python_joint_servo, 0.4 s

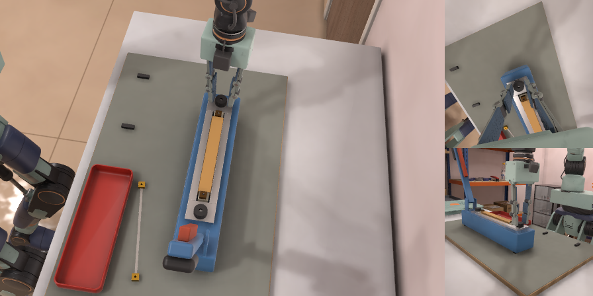R joints -24 44 -15 80 13 58 103, 594 150 130, 0 1 -100, 99 -12 0, 31. Torso joints 354. Base. Camera 635 -595 988, -2 58 -82, 99 14 7
arm.servo_j([-0.423, 0.764, -0.263, 1.391, 0.223, 1.017, 1.799])
arm.gripper.move(0.031)
torso.move(0.354)
base.move(0.000, 0.000, 0.000)

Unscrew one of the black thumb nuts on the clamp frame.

arm.servo_j([-0.522, 0.794, -0.420, 1.394, 0.354, 1.030, 2.506])
arm.gripper.move(0.030)
